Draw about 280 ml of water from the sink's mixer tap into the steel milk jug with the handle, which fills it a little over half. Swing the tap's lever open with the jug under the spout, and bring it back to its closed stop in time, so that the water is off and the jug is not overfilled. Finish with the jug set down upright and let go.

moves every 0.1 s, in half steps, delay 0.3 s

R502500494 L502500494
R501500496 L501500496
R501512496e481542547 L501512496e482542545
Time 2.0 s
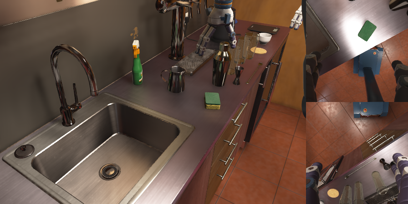C534 R663582516500600500408500462126t500425646i512574647m488574647e696510436 L559591473500600500592500538126t500575645i512426647m488426647e591510395

R501530496e482558545 L503528497e482558543
R503544497e482568545 L503542497e482570545
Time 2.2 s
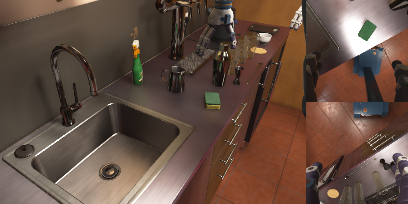C534 R663582516500600500408500462126t500425646i512574647m488574647e696510436 L559591473500600500592500538126t500575645i512426647m488426647e591510395

R503552497e481568547 L501552498e481570547
R501546496e481566547 L501548496e482568545
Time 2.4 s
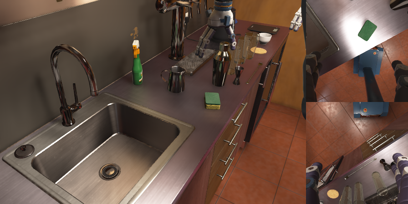C534 R663584516500600500408500462126t500425646i512574647m488574647e696511437 L559593473500600500592500538126t500575645i512426647m488426647e591511395

R501540496e482566545 L501540496e482566543
R502540494e482568545 L502540494e482568543
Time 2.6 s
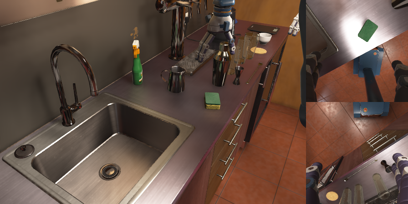C534 R663590516500600500408500462126t500425646i512574647m488574647e696515437 L559599473500600500592500538126t500575645i512426647m488426647e591516395

R502540494e482568545 L502540494e482568543
R501540496e482566545 L503540497e482568543
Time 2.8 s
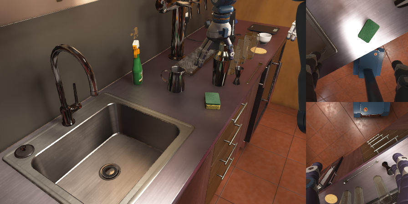C534 R663595516500600500408500462126t500425646i512574647m488574647e696520437 L559604473500600500592500538126t500575645i512426647m488426647e591521396

R501538498e482564545 L502538499e482566543
R503538497e482564543 L501538496e483566541
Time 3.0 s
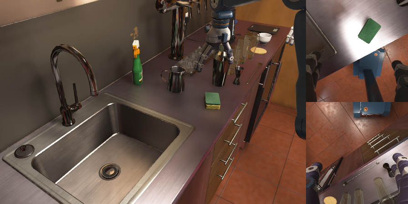C534 R663601516500600500408500462126t500425646i512574647m488574647e696527437 L559610473500600500592500538126t500575645i512426647m488426647e591528396

R503530497e483566541 L501530496e483566539
R502516494e483556541 L501516496e484556537
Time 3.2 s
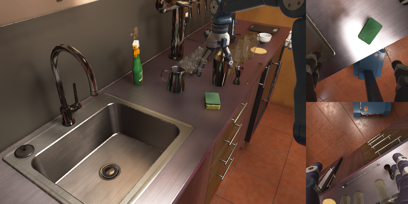C534 R663604516500600500408500462126t500425646i512574647m488574647e696529437 L559613473500600500592500538126t500575645i512426647m488426647e591530396

R502504494
hold
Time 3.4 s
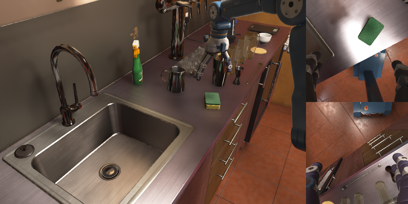C534 R663608516500600500408500462126t500425646i512574647m488574647e696533437 L559617473500600500592500538126t500575645i512426647m488426647e591534396

hold
hold
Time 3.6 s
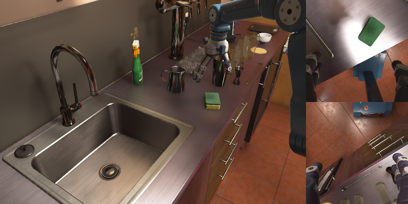C534 R663610516500600500408500462126t500425646i512574647m488574647e696537437 L559619473500600500592500538126t500575645i512426647m488426647e591538396

hold
L497498510503492503500t500495500i500505500m500505500
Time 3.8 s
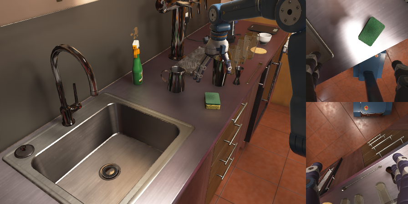C534 R663609516500600500408500462126t500425646i512574647m488574647e696537437 L559618473500600500592500538126t500575645i512426647m488426647e591538396

L491498527508484508500
L481498549513474514500t500495500i500505500m500505500
L474498565518466517500t500495501i500504501m500504501
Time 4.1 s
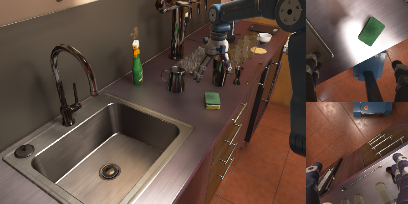C534 R663609516500600500408500462126t500425646i512574647m488574647e696537437 L559618473500600500592500538126t500575645i512426647m488426647e591538396

L471496577521458520500t500499500i500501500m500501500
L469496583523454523500t500496501i500504501m500504501
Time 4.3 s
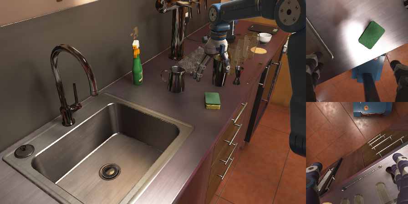C534 R663609516500600500408500462126t500425646i512574647m488574647e696537437 L558618476497600502590501543124t500571646i512430647m488430647e591539397

L469498585523454523500t500502499i500499499m500499499
L469502585523454523500t500502499
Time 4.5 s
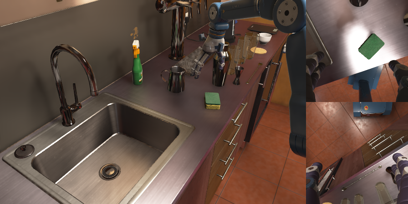C534 R663609516500600500408500462126t500425646i512574647m488574647e696537437 L555618483491599507584504554119t500569646i512432647m488432647e592541401

L468512578521460520500t500502499
L466522572519464520500i500499500m500499500
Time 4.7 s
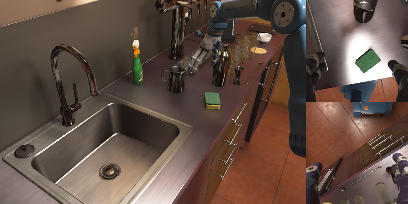C534 R663609516500600500408500462126t500425646i512574647m488574647e696537437 L551618492481597512573505568117t500568646i512433647m488433647e593543406

L467534560517472515500
L471542546511480511500
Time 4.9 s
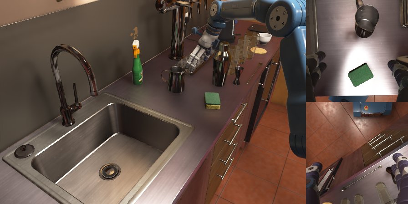C534 R663609516500600500408500462126t500425646i512574647m488574647e696537437 L547618504469594516557505582119t500569646i512433647m488433647e593551416

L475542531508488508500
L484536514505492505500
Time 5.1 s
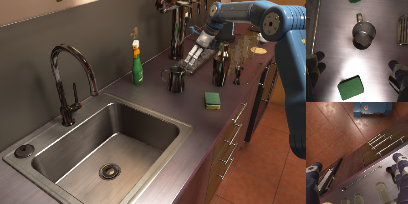C534 R663610516500600500408500462126t500425646i512574647m488574647e696537437 L544620510463591517549503587119t500569645i512432646m488432646e593554419

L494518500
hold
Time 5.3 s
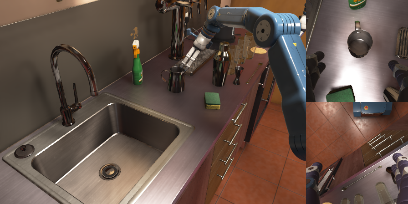C534 R663610516500600500408500462126t500425646i512574647m488574647e696537437 L540625516458589518542502591119t500569645i512432647m488432647e591561425

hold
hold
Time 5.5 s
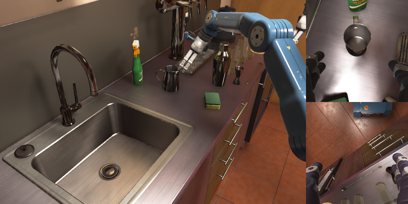C534 R663610516500600500408500462126t500425646i512574647m488574647e696537437 L538629519456588518539501592119t500569645i512432647m488432647e589565427

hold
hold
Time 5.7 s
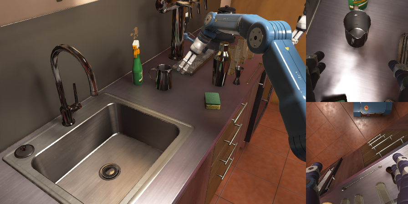C534 R663610516500600500408500462126t500425646i512574647m488574647e696537437 L537630519455588518538501592119t500569645i512432647m488432647e589565428

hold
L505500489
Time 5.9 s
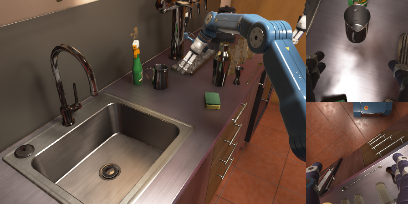C534 R663609516500600500408500462126t500425646i512574647m488574647e696537437 L537629519455588518538500592119t500569645i512432647m488432647e589565428

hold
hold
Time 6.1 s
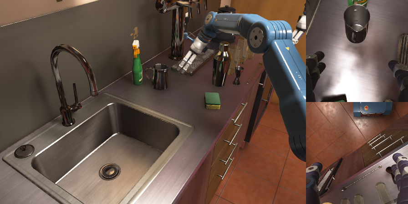C534 R663610516500600500408500462126t500425646i512574647m488574647e696537437 L537629520455588518538500592119t500569645i512432647m488432647e589565428

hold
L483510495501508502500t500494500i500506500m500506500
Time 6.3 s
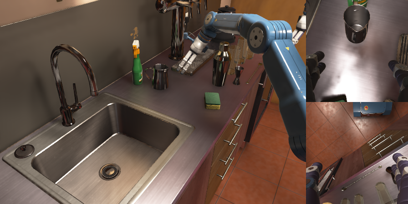C534 R663610516500600500408500462126t500425646i512574647m488574647e696537437 L537629520455588518538500592119t500569645i512432647m488432647e589565428

L461520500504520507500t500487500i500512500m500512500
L434530505508530510500i500511500m500511500
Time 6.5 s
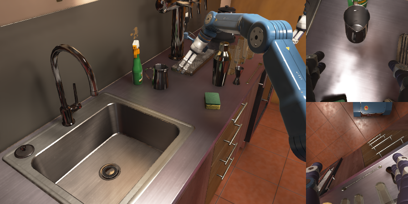C534 R663610516500600500408500462126t500425646i512574647m488574647e696537437 L537629520455588518538500592119t500569645i512432647m488432647e589565428

L416534512509538513500t500492500i500511500m500511500
L413544514507536512500t500495500i500511500m500511500
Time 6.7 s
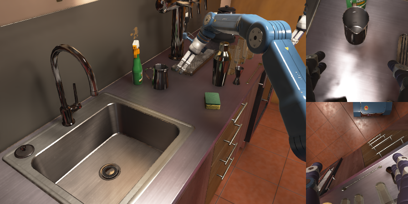C534 R664610516500600500408500462126t500425646i512574647m488574647e696537437 L535630520455587521542500591113t500565646i512435647m488435647e588565428

L422548514506530510500t500496500i500511500m500511500
L443548511503520505500t500495500i500511500m500511500
